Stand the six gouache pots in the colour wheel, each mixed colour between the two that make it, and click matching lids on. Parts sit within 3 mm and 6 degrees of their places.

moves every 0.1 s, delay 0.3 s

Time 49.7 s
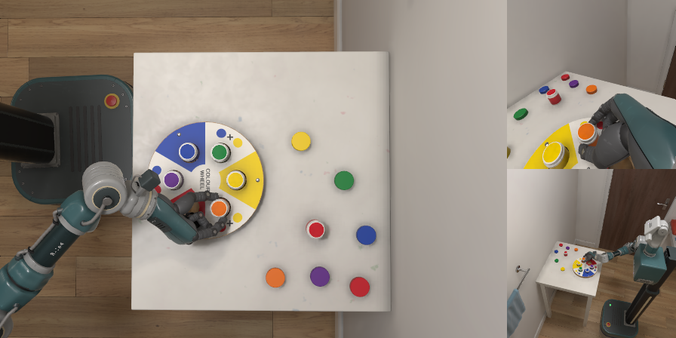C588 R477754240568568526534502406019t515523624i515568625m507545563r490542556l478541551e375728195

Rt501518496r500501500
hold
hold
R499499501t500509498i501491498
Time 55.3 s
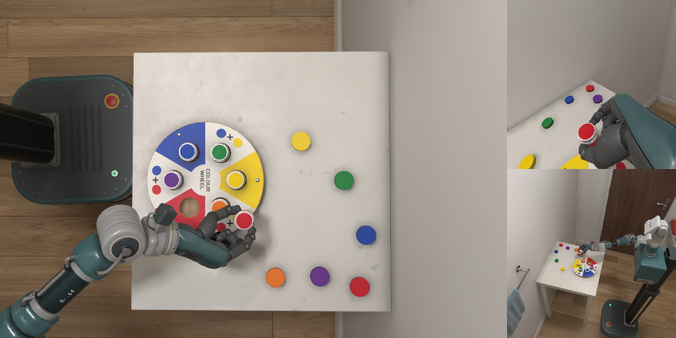C588 R487739235560565546559503420018t515523624i515568625m507544563r490541557l478541551e381715182

R458514508500492500500e472477487
R470520506500494500500e479487494
R483521504500496500500
R493517502
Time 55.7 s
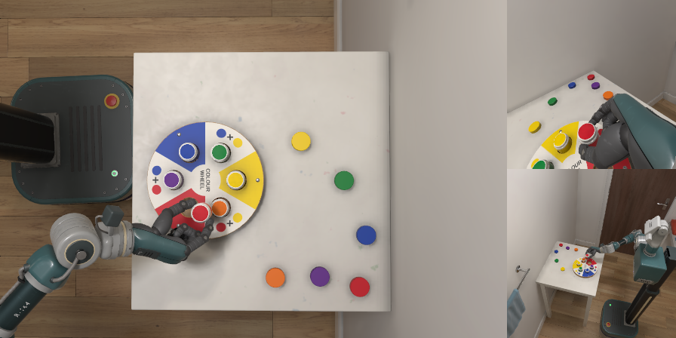C588 R468741238553565554569504428018t515523624i515568625m507545562r490543556l478542551e368704174

R498510501
hold
R499501501
hold
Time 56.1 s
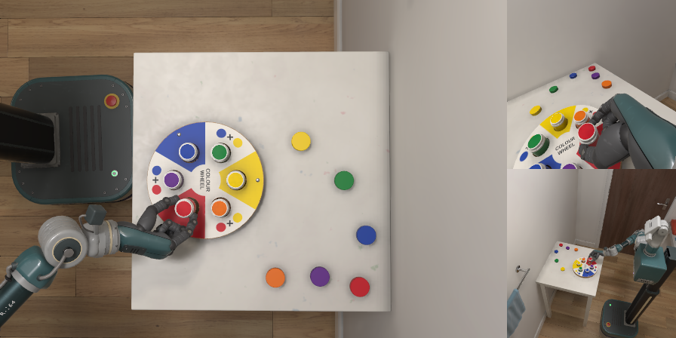C588 R462748239551565557572503431018t515523624i515568625m507545562r490543556l478542551e361702173

hold
R500503501499500499500
R501506501498500499500
R500510501498500499500
R500511501
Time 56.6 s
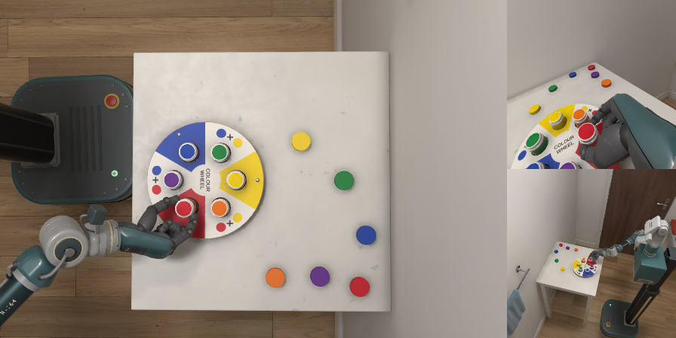C588 R461749239551565557572503431018t515523624i515568625m507545562r490543556l478542551e360703174

R499511501
R500509501
hold
hold
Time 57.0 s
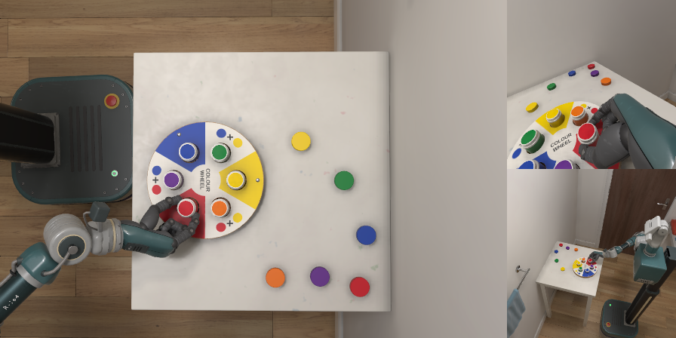C588 R462753239551565555572501431018t515523624i515568625m507545562r490543556l478542551e359706176

R499499501
hold
hold
Rt501509498i502491498
